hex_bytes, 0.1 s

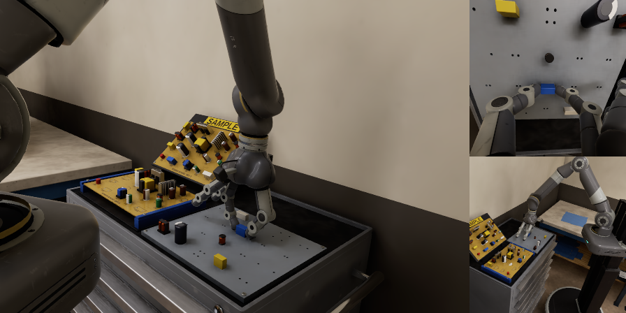R 37 352 742, -5 100 5, -71 -7 70, 25, tips 0 -25 176, 30 125 157, 0 23 179, -30 125 157. Base. Camera 378, 1 26 97, 100 -5 0

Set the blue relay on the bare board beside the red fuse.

800800800800800800F098008397EF8007D48268007A37E38007C8831800800800
